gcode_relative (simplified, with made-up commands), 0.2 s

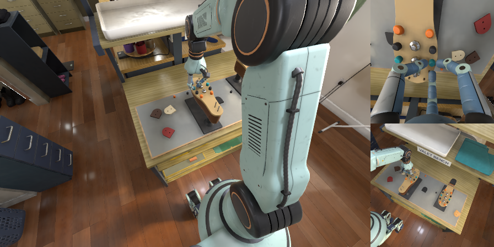R 495 -76 202, 0 -1 -100, 43 90 -1, 21, tips 0 -19 147, 15 9 146, -16 9 146. Base. Camera 37 181 661, 49 -22 -84, -41 -91 0

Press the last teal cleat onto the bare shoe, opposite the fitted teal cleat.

G91 G1 X0.1 Y0.0 Z1.3 A0.0 B0.0 C0.0 S21.0
